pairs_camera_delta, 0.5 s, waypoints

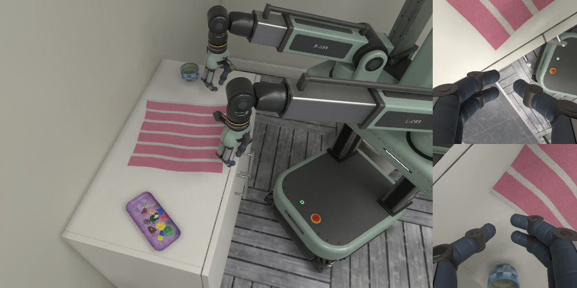R 1 -209 1089, -2 60 80, -76 51 -40, 17, tips 0 -20 144, 12 15 145, -12 15 145. L 50 37 894, -1 60 80, 76 -51 40, 16, tips 0 19 144, 12 -14 145, -12 -14 145. Camera 835, -1 -60 -80

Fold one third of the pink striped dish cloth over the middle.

R: position x=+21 y=+36 z=+11 rotation rx=-0.8 ry=+21.2 rz=+28.6 grip=+5 thumb thumb_x=+0 thumb_y=+0 thumb_z=+2 index index_x=+0 index_y=+4 index_z=+2 middle middle_x=+0 middle_y=+4 middle_z=+2 | L: position x=-37 y=+5 z=+45 rotation rx=-0.5 ry=+21.1 rz=+28.7 grip=+6 thumb thumb_x=+0 thumb_y=+1 thumb_z=+1 index index_x=+0 index_y=-5 index_z=+1 middle middle_x=+0 middle_y=-5 middle_z=+1
